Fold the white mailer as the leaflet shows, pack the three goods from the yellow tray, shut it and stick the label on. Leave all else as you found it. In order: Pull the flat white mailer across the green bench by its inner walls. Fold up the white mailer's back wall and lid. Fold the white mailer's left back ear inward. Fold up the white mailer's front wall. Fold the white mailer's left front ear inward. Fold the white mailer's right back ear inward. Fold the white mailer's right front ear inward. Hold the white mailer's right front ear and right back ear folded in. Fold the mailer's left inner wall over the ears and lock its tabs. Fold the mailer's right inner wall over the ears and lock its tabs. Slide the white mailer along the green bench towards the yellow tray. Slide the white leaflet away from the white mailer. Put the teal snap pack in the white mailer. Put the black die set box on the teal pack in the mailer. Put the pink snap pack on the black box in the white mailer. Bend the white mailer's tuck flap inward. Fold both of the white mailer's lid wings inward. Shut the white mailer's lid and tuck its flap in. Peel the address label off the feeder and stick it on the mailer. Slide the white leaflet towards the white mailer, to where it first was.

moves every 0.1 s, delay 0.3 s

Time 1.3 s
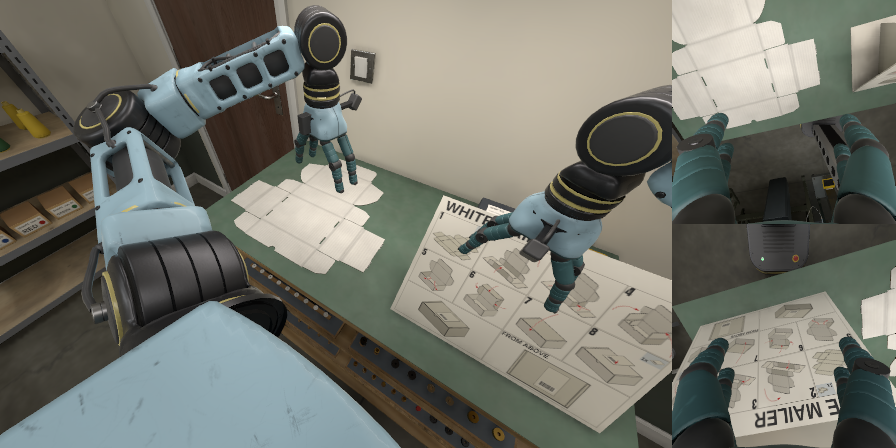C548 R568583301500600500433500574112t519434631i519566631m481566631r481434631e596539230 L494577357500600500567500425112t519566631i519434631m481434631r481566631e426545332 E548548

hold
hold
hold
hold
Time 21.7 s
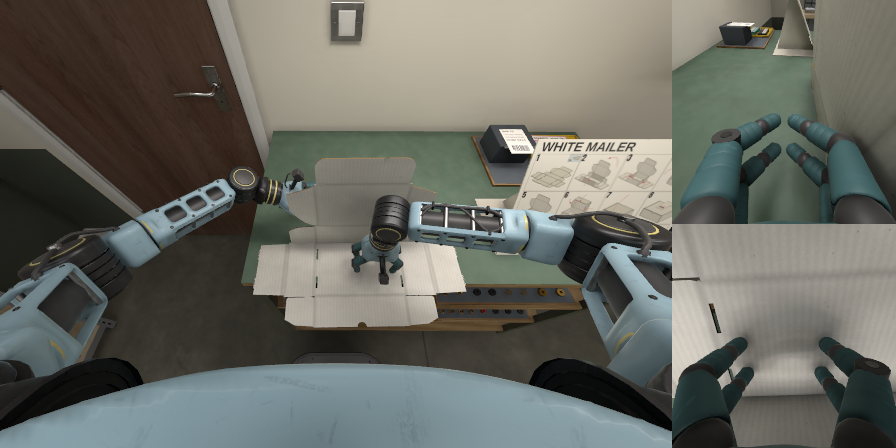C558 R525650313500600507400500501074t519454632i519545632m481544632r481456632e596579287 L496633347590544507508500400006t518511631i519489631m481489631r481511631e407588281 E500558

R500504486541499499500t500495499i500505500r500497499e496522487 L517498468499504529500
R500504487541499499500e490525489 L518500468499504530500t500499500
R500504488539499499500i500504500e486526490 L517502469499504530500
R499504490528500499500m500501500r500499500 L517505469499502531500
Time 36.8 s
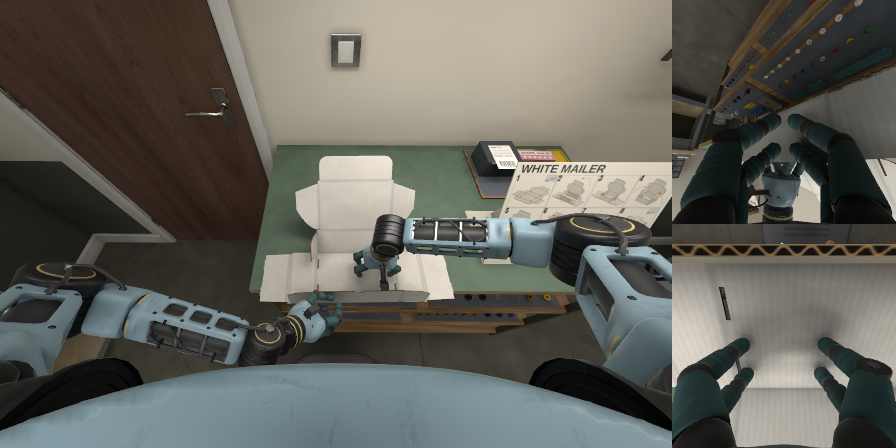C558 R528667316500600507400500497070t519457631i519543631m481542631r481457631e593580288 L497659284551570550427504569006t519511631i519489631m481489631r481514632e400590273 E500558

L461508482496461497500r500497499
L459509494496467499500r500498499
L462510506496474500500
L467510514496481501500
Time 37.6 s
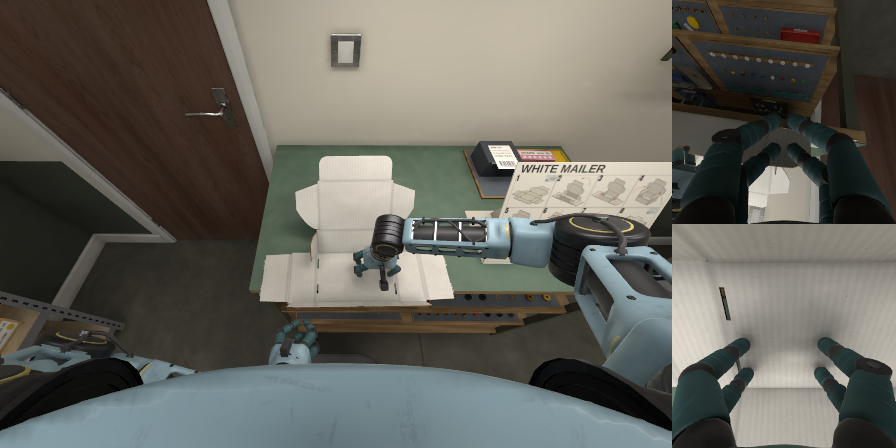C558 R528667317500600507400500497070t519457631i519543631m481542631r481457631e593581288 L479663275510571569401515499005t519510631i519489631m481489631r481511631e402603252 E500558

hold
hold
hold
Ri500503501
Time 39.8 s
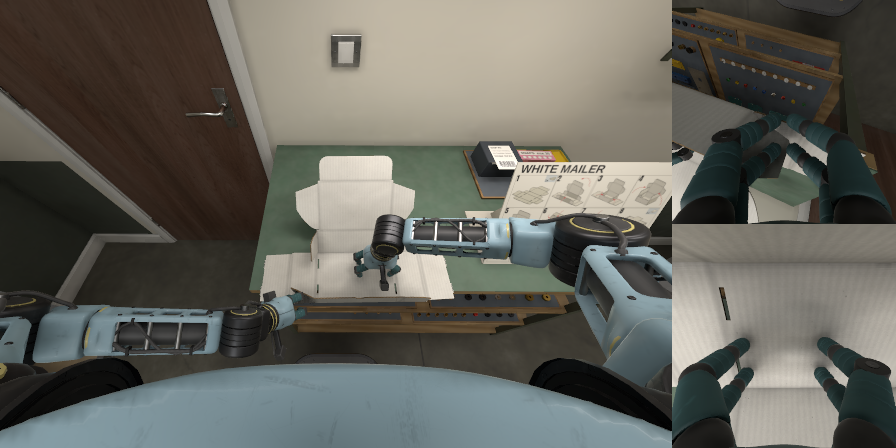C558 R528668317500600508400500497070t519457631i519543631m481542631r481457631e593581288 L473664291526589537407533484005t519510631i519489631m481489631r481511631e389586262 E500558

L543499520477492512500
L548502512487499518500i500489503
Ri500509500 L548506499496510519500t500499500i500488504
Rt501505500i500510500 L542508490502519517500i500490503
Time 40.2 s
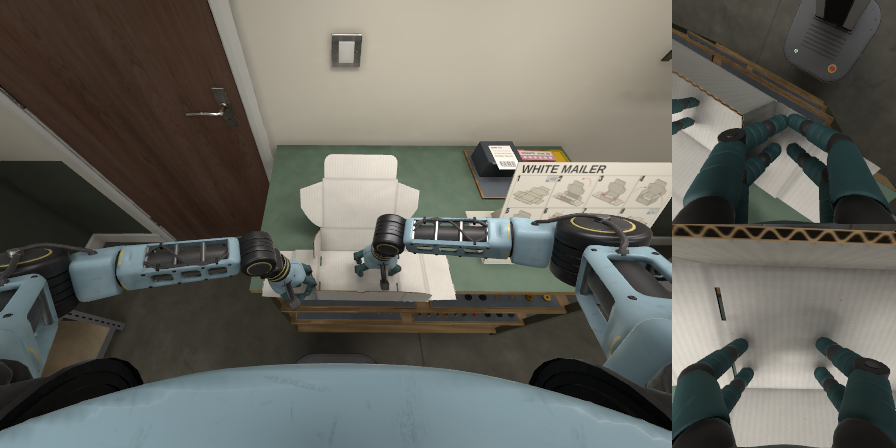C558 R529667317500600508400500497069t518454631i519540631m481542631r481457631e594580288 L481661301529596497414524455000t519511631i519498628m481489631r481511631e398583277 E500558

L528506488503518511500i500491502
Ri500508500 L513503492502510505500i500496501
Ri500508501 L492498502499495497500i500502499
L475494508497484491500i500504499
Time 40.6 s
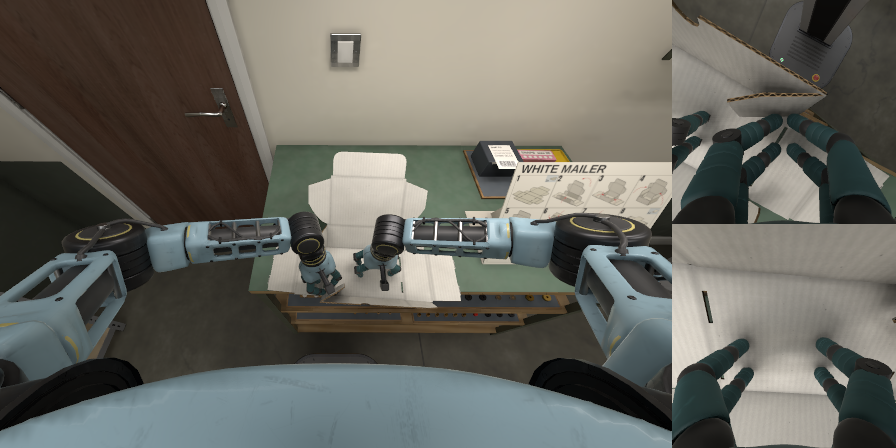C558 R528667316500600507400500497069t518456631i519541631m481542631r481457631e593580288 L492662303513598486411506455004t519511631i519491631m481489631r481511631e417587288 E500558

Rt501502501 L462492506499484485500i500504499
Ri500508501 L455492500504490482500e433486468
L453490497508496483500i500502500
Rt501502501 L455487499509501487500t500506500i500495500m500494500r500506500
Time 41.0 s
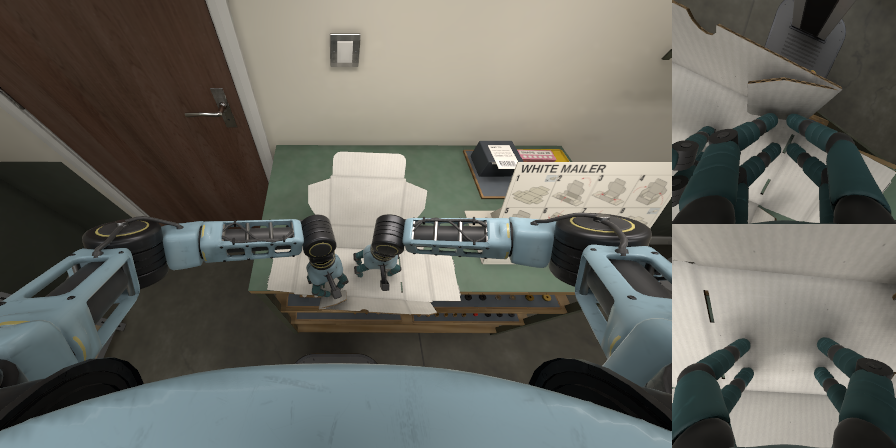C558 R528667316500600508400500496069t518457631i519542631m481542631r481457631e592580288 L494663302510599486408503460007t519510631i519487632m481489631r481511631e418587289 E500558

Ri500509500 L469482505511510499500t500511500i500490500m500490500r500510500
Ri500510500 L485478511514519510500
L497475514517525519500
Rt501503500i500511500 L503475516518527522500r500503500
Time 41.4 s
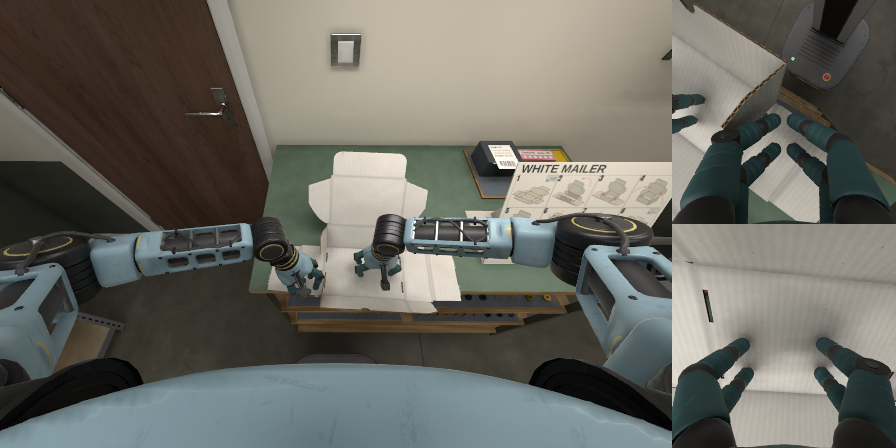C558 R528667316500600508400500496069t518457631i519541631m481542631r481457631e593580288 L481659303528596493414522453007t519511631i519488631m481488631r481512631e398582278 E500558

Ri500511500 L508477519515525521500
Ri500511500 L512480523508521518500
Ri500511500 L519485530496514512500
L523490534487508506500
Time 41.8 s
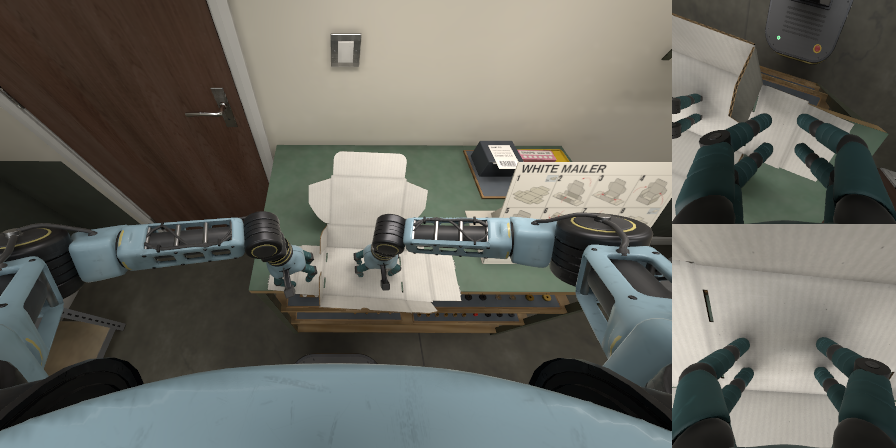C558 R528667316500600508400500496069t519457631i519542631m481542631r481457631e593580288 L476652307514599505404515478026t519521631i519479631m481480631r481520631e398578281 E500558

L520493527486503502500
Ri500512500
hold
hold
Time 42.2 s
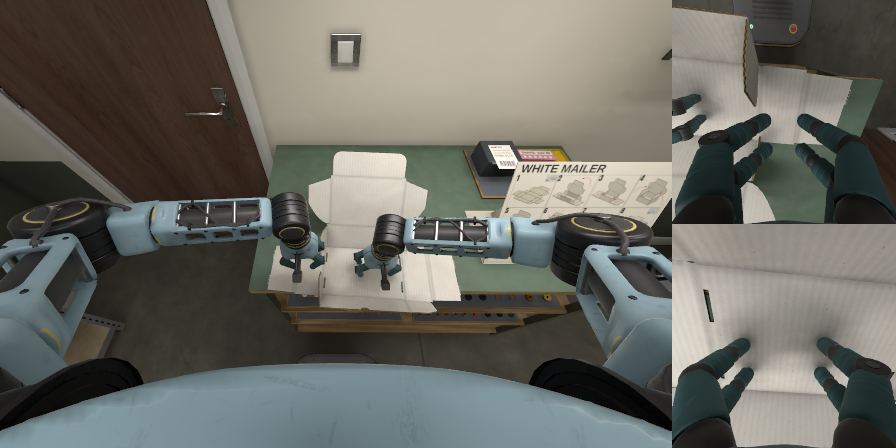C558 R528667316500600508400500496069t519457631i519542631m481542631r481457631e593580288 L481647316500600504400500497026t519521631i519479631m481479631r481521631e410576291 E500558

hold
hold
hold
hold
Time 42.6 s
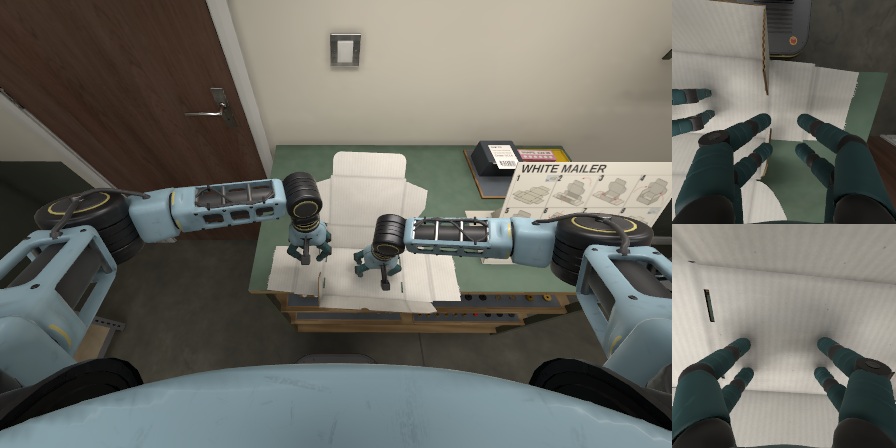C558 R528667316500600508400500496069t519458631i519543631m481542631r481457631e593580287 L484646319499600496400499498026t519521631i519479631m481479631r481521631e414576294 E500558

Rt500501501
L498500499
hold
hold
Rt501501500
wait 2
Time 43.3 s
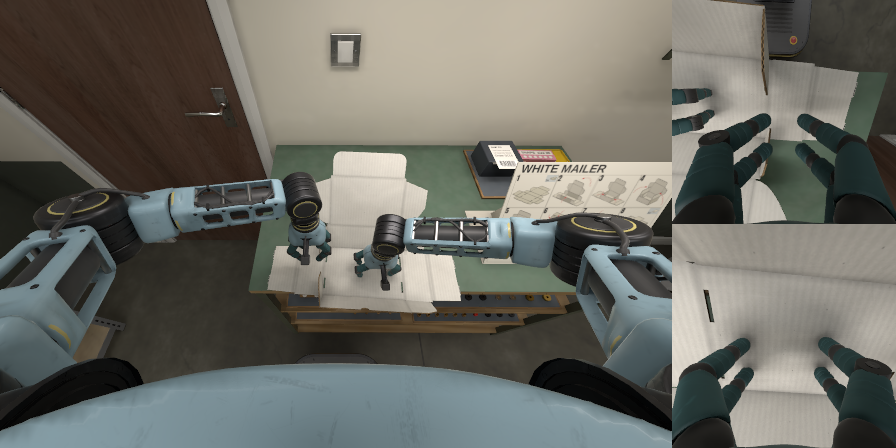C558 R528667316500600508400500496070t518457631i519544631m481542631r481457631e593580288 L484646319500600497400499498026t519521631i519479631m481479631r481521631e414576294 E500558

L505501507496502500500
L511502514492504500500
L516503520489506500500
Ri500510499 L517504522488506500500
L513509519486505500500
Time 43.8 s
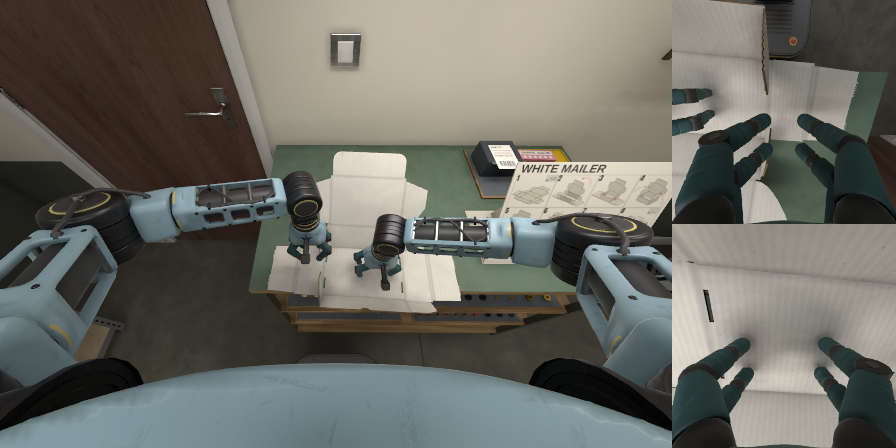C558 R528667316499600508400500496071t519457631i519544631m481542631r481457631e593580288 L485646320499600495400499499026t519521631i519479631m481479631r481521631e415576294 E500558

Ri500509499 L508514516484502500500
L504518514482501500500
Ri500505500 L503520513482500500500
Ri500504500 L502521509485500500500
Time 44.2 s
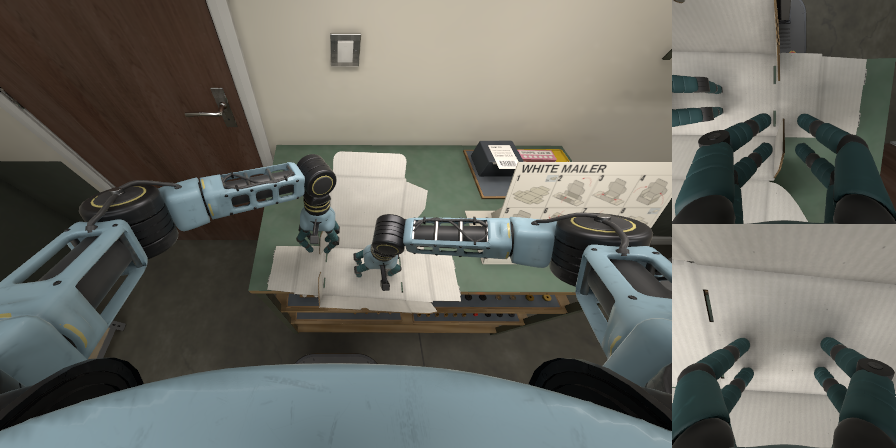C558 R528667316500600508400500496074t519457631i519547631m481542631r481457631e593580287 L489648326498598480400499505026t519521631i519479631m481479631r481521631e426577297 E500558

L501521506490500500500
Ri500503501 L500521503495500501500
Ri500502501 L499520501t500495500i500505500m500506500r500495500
Ri500501501 L499515500
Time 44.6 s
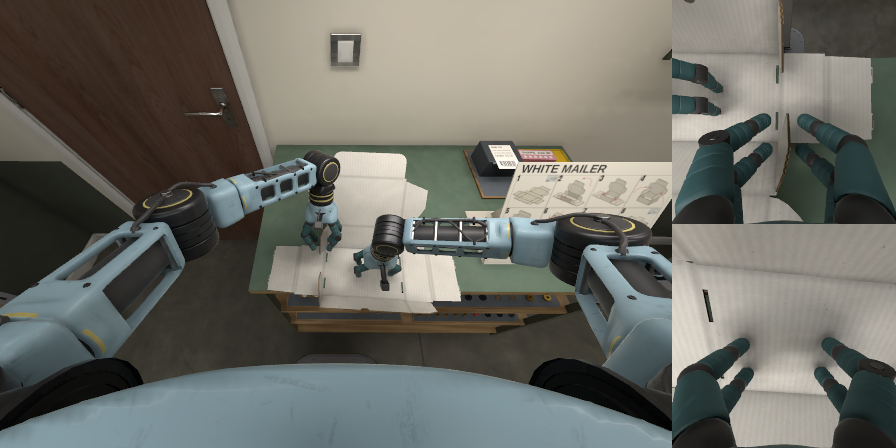C558 R528667316500600508400500496074t519457631i519547631m481542631r481457631e593580287 L491654330498592460400500506026t519521631i519479631m481479631r481521631e441579298 E500558

Ri500500501 Lt500495500i500505500m500506500r500495500
Rt500502501 Lt500495500i500505500m500506500r500495500
Ri500499501 Lt500495500i500505500m500506500r500495500
Ri500499501 Lt500495500i500505500m500506500r500495500
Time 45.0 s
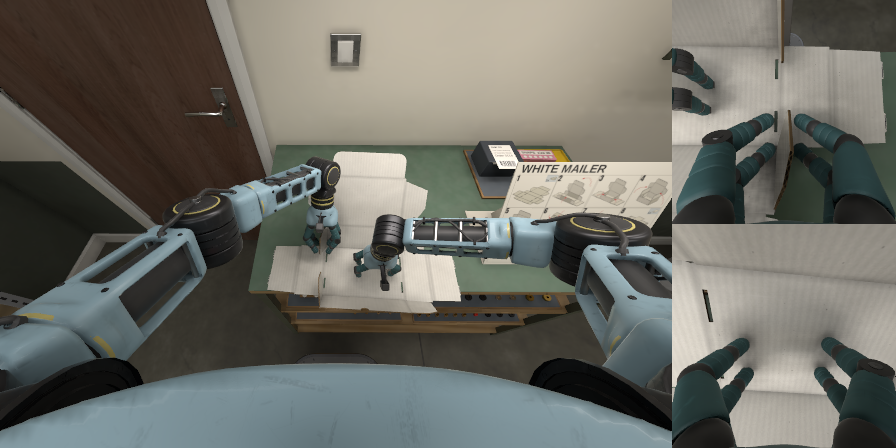C558 R528667316500600508400500496074t519456631i519547631m481542631r481457631e593580287 L491660330497590457400500506019t519517631i519483631m481484631r481517631e451581296 E500558

Ri500498501 Lt500495500i500505500m500501500r500495500
Rt501503501 Lt500500499i500505500r500495500
Ri500497501 Lt500501500i500505500m500501499r500495500
Rt501504501 Li500505500r500495500
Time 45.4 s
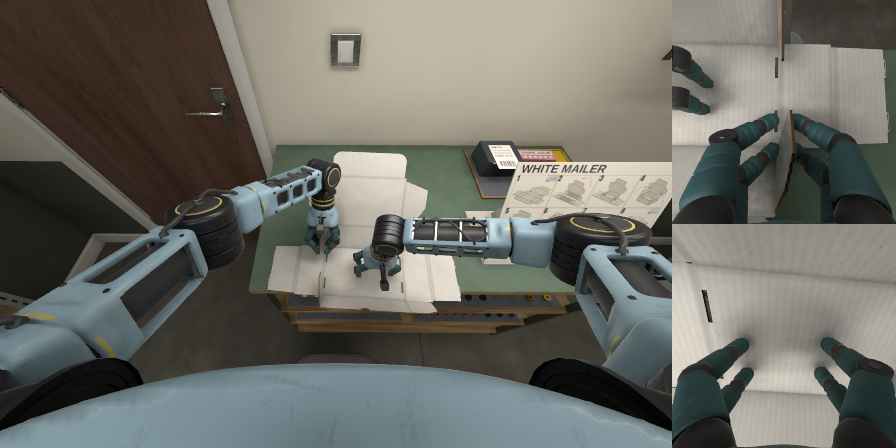C558 R528667316500600508400500496074t518456631i519546631m481542631r481457631e593580288 L491661331497591458400500506008t519512631i519488631m481488632r481512631e451581296 E500558

Ri500496500 Lt500496499i500505498m500508497r500495498
Lt500488495i500515492m500520491r500485492
Rt501505500i500495500 Lt500481490i500524484m500530483r500476484
Lt500480489i500526482m500532480r500475483
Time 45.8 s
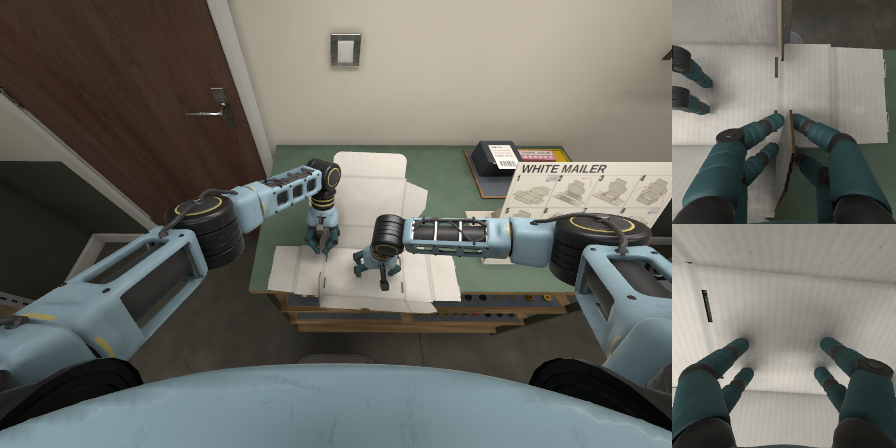C558 R528667316500600508400500496074t519456631i519546631m481542631r481457631e593580288 L491661331497591458400500506003t519513631i519493631m481487632r481507631e451581296 E500558

Ri500494501 L498499499501500500500t500482490
Ri500493501 L498501497508500500500
Ri500492501 L499502493515499499500e456501503
Rt501505500 L499504490520499499500e449500501
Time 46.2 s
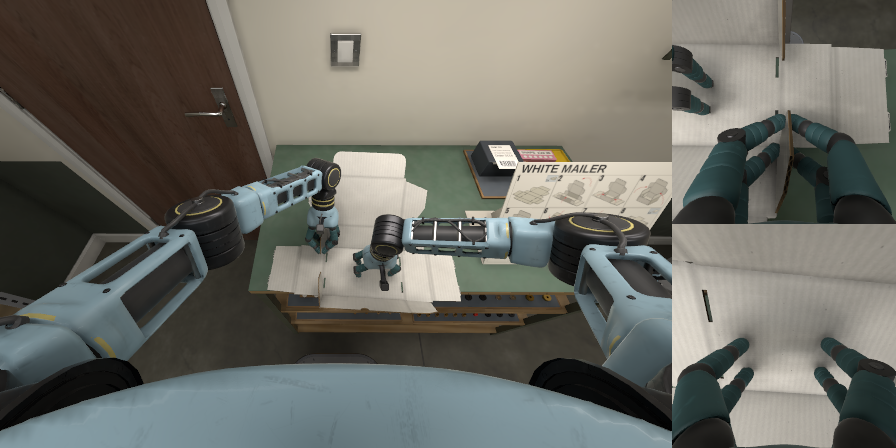C558 R528667316500600508400501496074t519456631i519546631m481542631r481457631e592580288 L491661330497591458400500506000t519509630i519496629m481490631r481503629e451581296 E500558

Ri500491501 L500505489522499498500e453498499
Ri500491501 L500506488523500498500
Rt500506501i500490501 L501508489523500498500
L501509489523500498500
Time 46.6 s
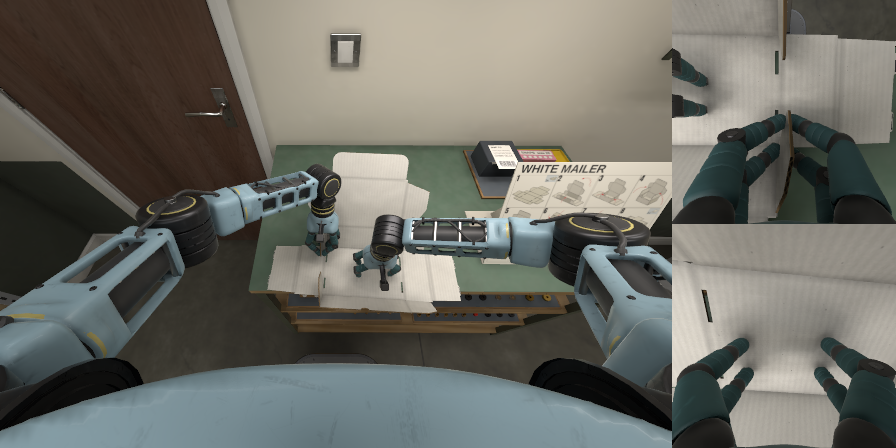C558 R528668316500600508400500496074t519456631i519546631m481542631r481457631e593580288 L491662329498596473400499506000t519509630i519496629m481490631r481503629e441582297 E500558

Ri500489501 L502509490523500498500
Rt500507501 L502510491521500498500
R501507498 L502511492518500498500
R501501498i500489501 L502511494512500499500
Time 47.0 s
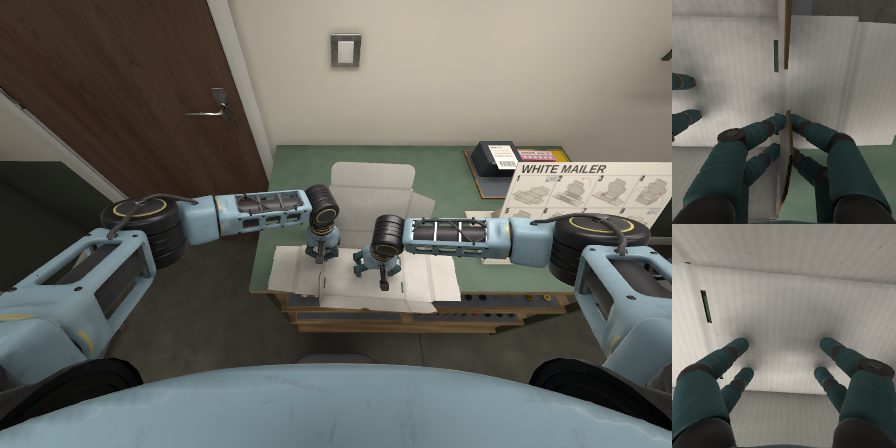C558 R528668316500600508400500496073t519456631i519545631m481542631r481457631e593580288 L491664327499600496400499506000t519509630i519496629m481491630r481504629e429582296 E500558

R503495498t500509500i500488501m500494500r500506500 L502511496t500483491m500528482
R513491499501502500500t500512500i500487500m500488500r500512500
R523487501501505500500t500511499i500488499m500488500r500512500
R531486501501506500500t500512500i500488499m500488500r500512500
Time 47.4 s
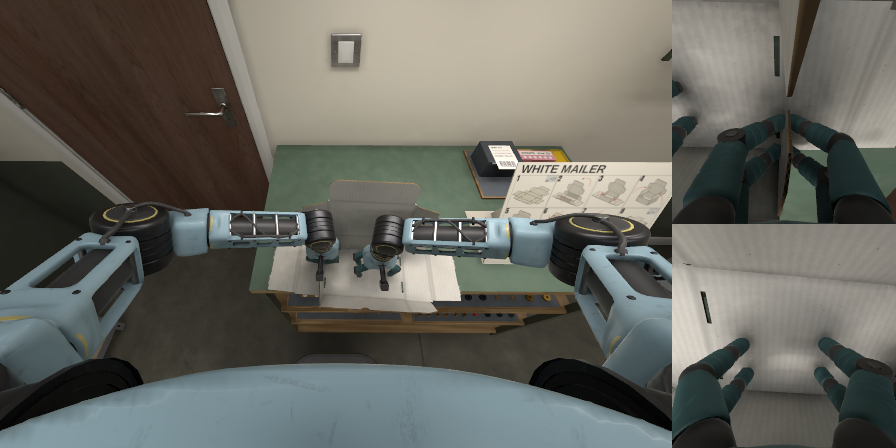C558 R528667316500600508400500497067t519458632i519542631m481542631r481457631e593580288 L492666325501598520400500505000t519509630i519496629m481492630r481504629e424583294 E500558

R536486501501507502500t500512500i500488500m500488500r500512500
R542489499501509510500t500512500i500488500m500488500r500512500
R547491498501511519500t500512500i500488500m500488500r500513500
R553493496502513528500t500511500i500489500m500488500r500513500
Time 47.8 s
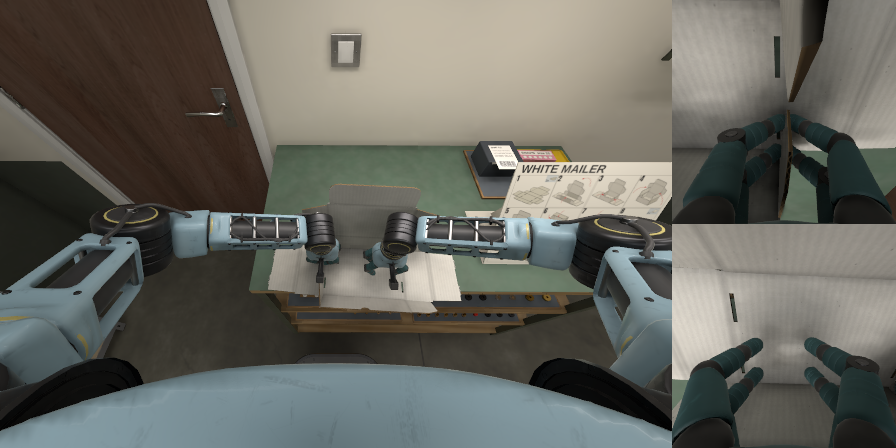C558 R535663316500600509400500501038t519473631i519527631m481530631r481470631e598578286 L492667325501598521400500505000t519509630i519496629m481492630r481505629e424583294 E500558

R557494497503514532500t500505500i500495500m500490500r500508500
R562496501505517529500t500504500i500495500m500495500r500506500
R564497508505520524500i500498499r500502499
R561498519504522518500t500509497i500487495m500489495r500512495
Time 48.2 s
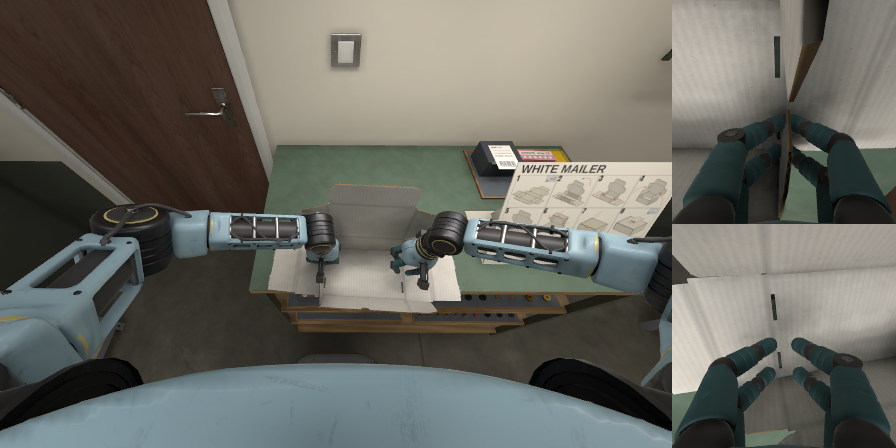C558 R549661315480597511403479513011t519487631i519514631m481516631r481484631e613572273 L492667325501598521400500505000t519509630i519496629m481492630r481505629e424583294 E500558

R553500530502521513500t500501500i500499500m500499500r500502500
R536501544501519510500m500499501
R518502554500515508500m500503502e489512523
R498505554501510509500i500502501
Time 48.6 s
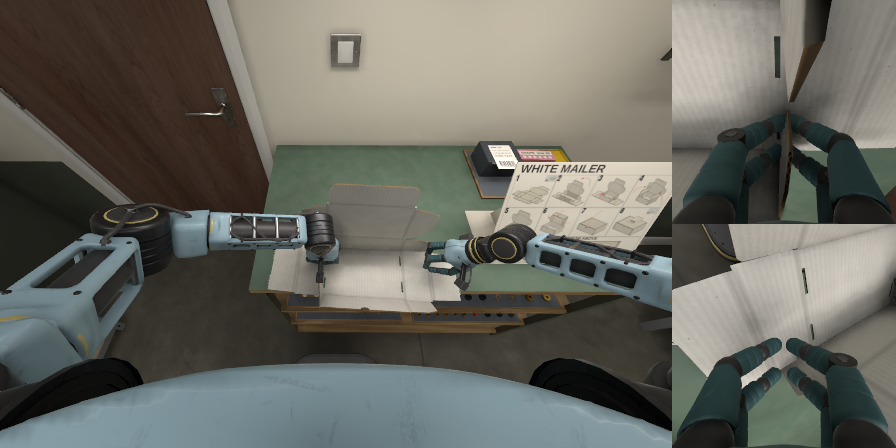C558 R568659319459588522417454532000t519492630i519507629m481509629r481492629e623565257 L492667326501598521400500505000t519509630i519496629m481492630r481505629e424583294 E500558

R482508547503505510500
R469511536506501512500
R464512527508499513500
R471509517
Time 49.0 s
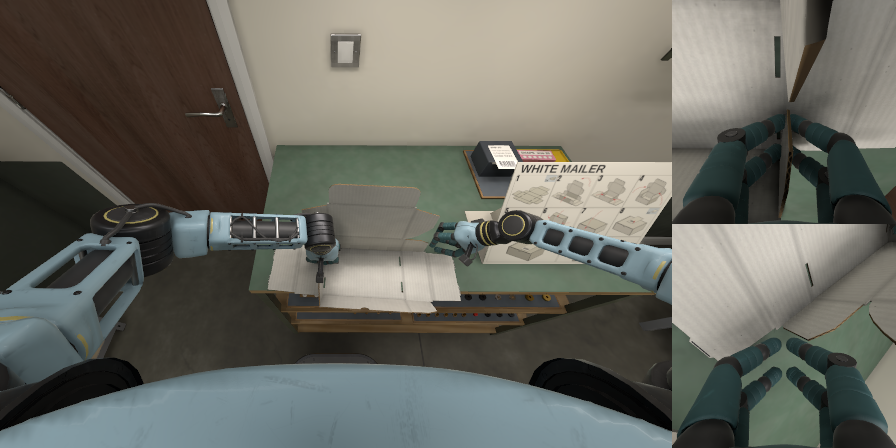C558 R574661335454584529429445544004t519490631i519510631m481510631r481490631e621567261 L492667325501598521400500505000t519509630i519496629m481492629r481505629e424583294 E500558

hold
R492502502502500502500
hold
hold
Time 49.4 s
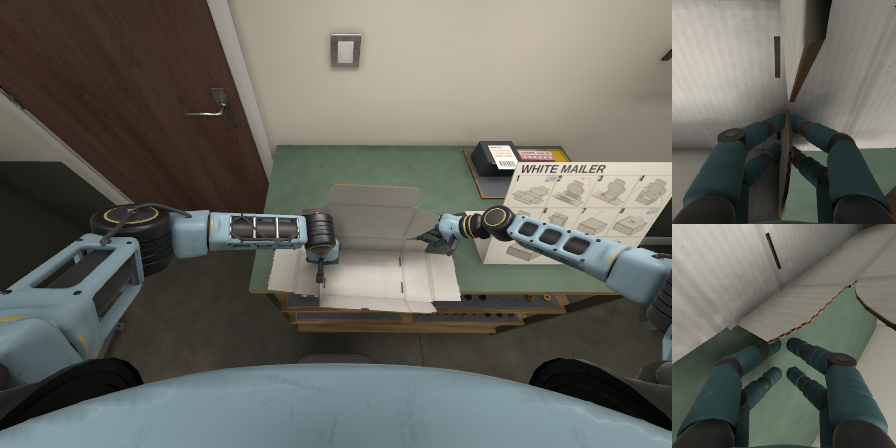C558 R565664344444575534436434539004t519490631i519510631m481510631r481490631e615576267 L492667325501598521400500505000t519509630i519496629m481492629r481505629e424583294 E500558

R499501500
hold
hold
hold
hold
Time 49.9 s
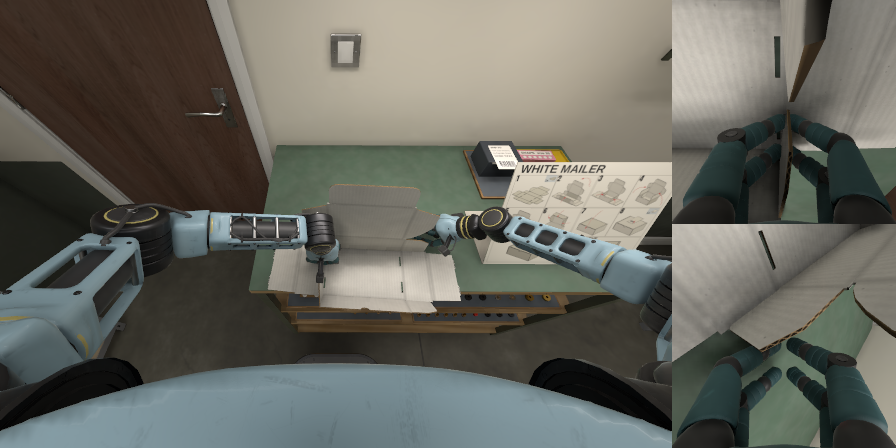C558 R563664344443574535437433538004t519490631i519510631m481510631r481490631e614578267 L492667325501598521400500505000t519509630i519496629m481492629r481505629e424583294 E500558

hold
hold
R500501501
hold
hold
R500500500
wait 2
R502499487502492501500
R504498474504485502500
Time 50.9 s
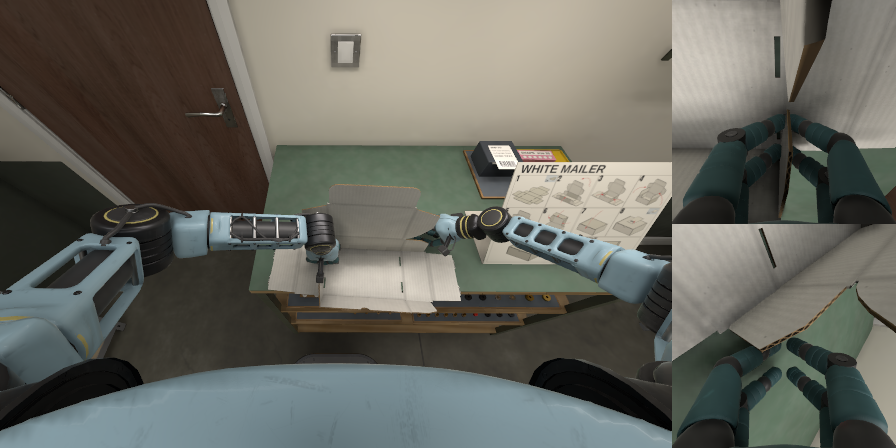C558 R563664345443574535437433538004t519490631i519510631m481510631r481490631e614578267 L492667325501598521400500505000t519509630i519496629m481492629r481505629e424583294 E500558

R505497464507477501500
R502496461509473500500
R495496462511468496500
R487496464513465492500e507491495
R478497467515465485500
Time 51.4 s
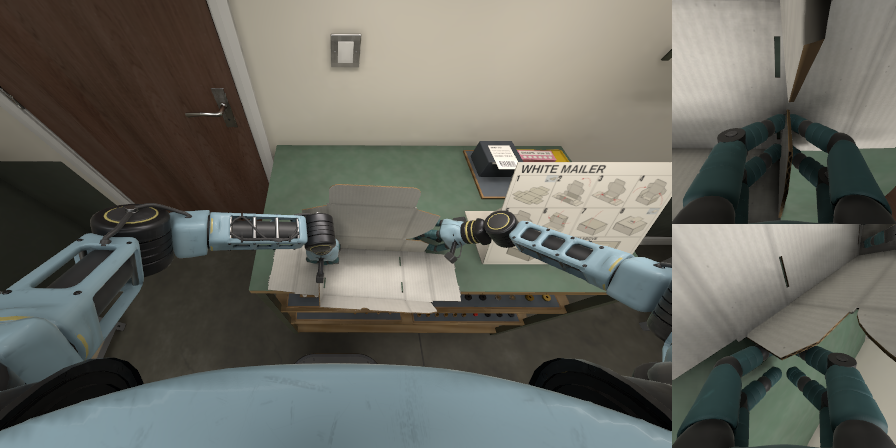C558 R564664338438573530433431528004t519490631i519510631m481510631r481490631e616578263 L492667325501598521400500505000t519509630i519496629m481492629r481505629e424583294 E500558

R471498471517468479500
R468502476518473473500
R467505480519477469500
R463506486517484467500
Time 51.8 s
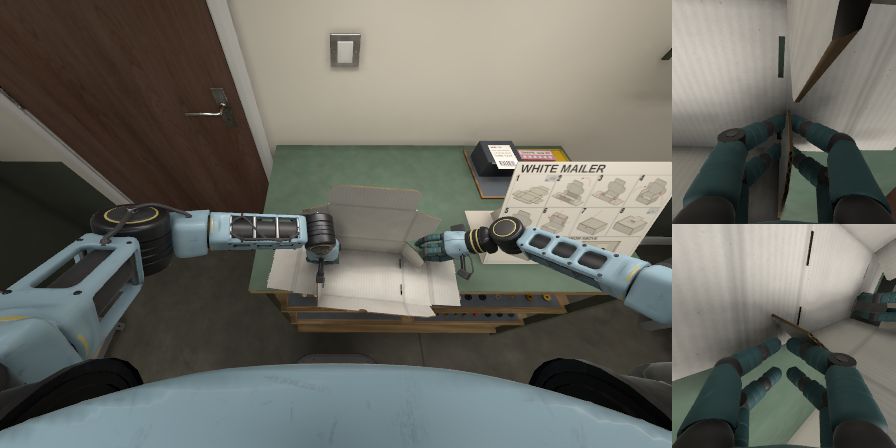C558 R561663326435575516424436492004t519490631i519510631m481510631r481490631e618575260 L492666325501598521400499506000t518509630i519496629m481492630r481505629e424583294 E500558

R459505493514493467500
R458503505509509470500
R459501516505524475500m500503501e458531538
R468499517503526483500
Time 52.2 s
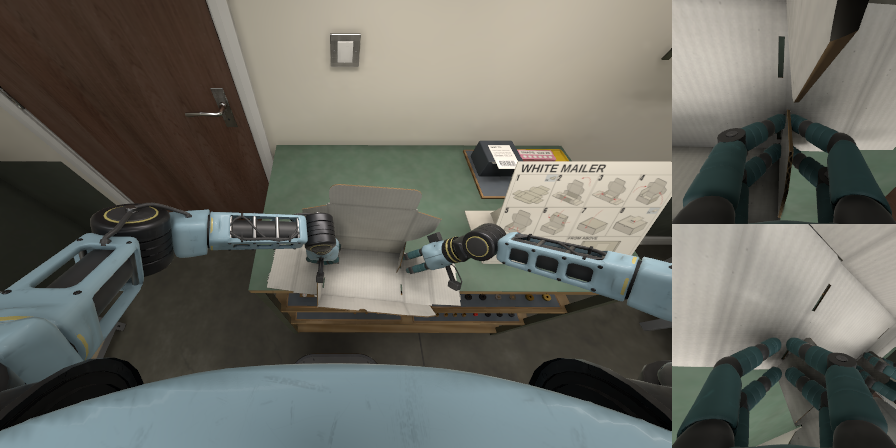C558 R552665318458589516415467458004t519490631i519510631m481509630r481490631e618573263 L492666325501598521400499506000t519509630i519496629m481492630r481505629e424583294 E500558

R480499512m500503501
R495498505501504497500m500501500
R505497502500491502500
R515495500500483506500m500499500
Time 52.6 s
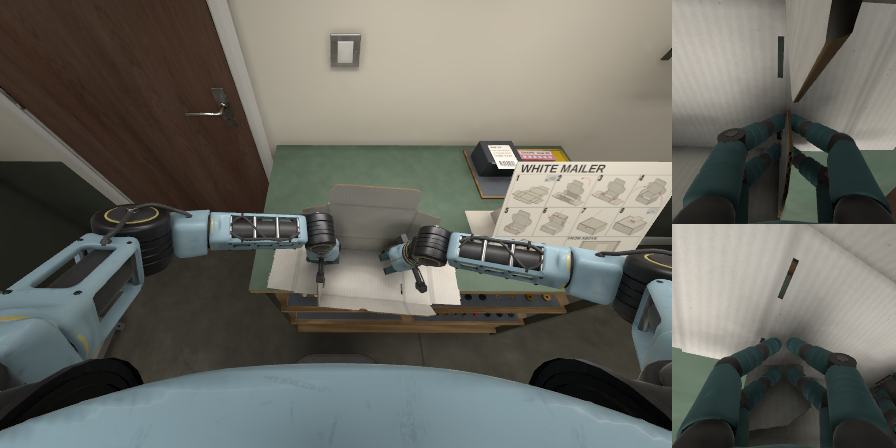C558 R540666321488596526405496470004t519490631i519510631m481510631r481489631e608581274 L492667325501598521400500506000t519509629i519496629m481492630r481505629e424583294 E500558

R521493497501481510500
R530491493500484515500
R538489489498489519500
R547488488495495522500r500499500
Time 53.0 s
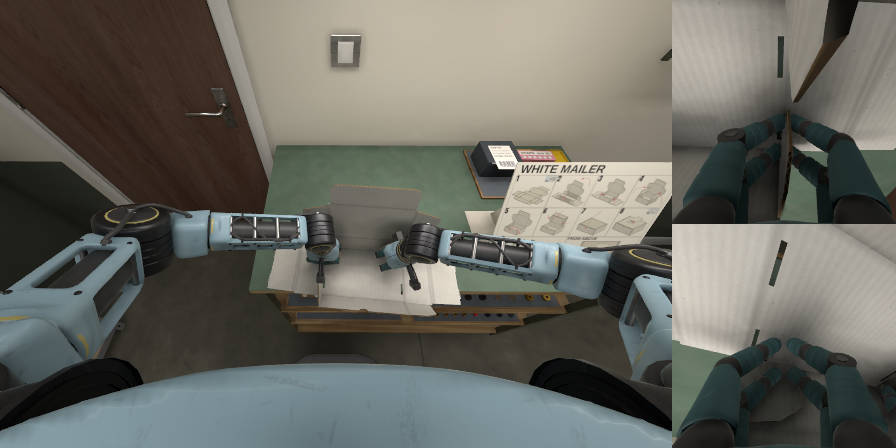C558 R539665322490596527404498471004t519490631i519510631m481511631r481490631e608581274 L492667325501598521400500506000t519509629i519496629m481492630r481505629e424583294 E500558

R555487490492500523500
R553488488491513517500
R546492482491527508500
R538497473490537499500
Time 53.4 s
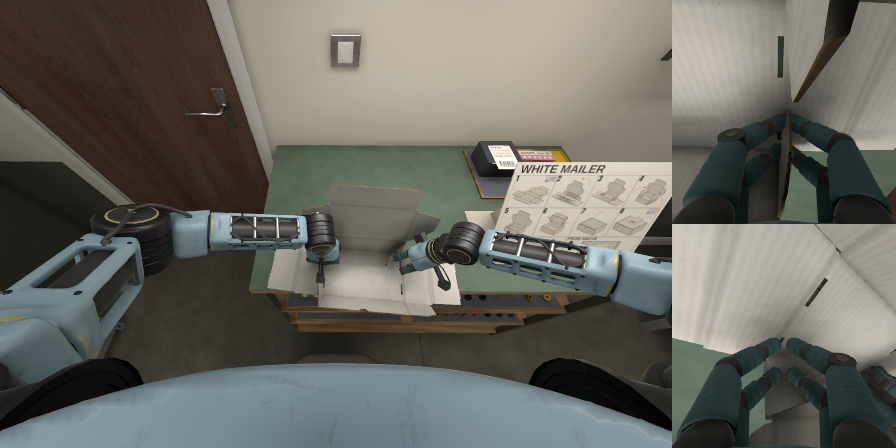C558 R550662318467592521413480454004t519490631i519510631m481511631r481490631e618572264 L492667325501598521400500505000t519509629i519496629m481492630r481505629e424583294 E500558

R533500468490541494500 L499507499
R527502460495537492500
R519503452504529492500
R510503447513518492500
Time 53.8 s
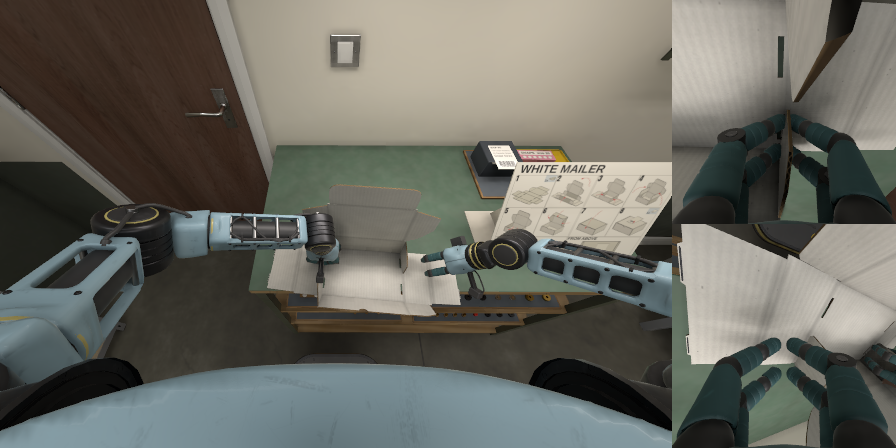C558 R566659313460589521409465477004t519490631i519510631m481510631r481489631e624563253 L492667325501598521400500505000t519509629i519496629m481492630r481505629e424583294 E500558

R501502446519509493500
R496502446522503494500
R492502444524501493500
R486502444526500493500
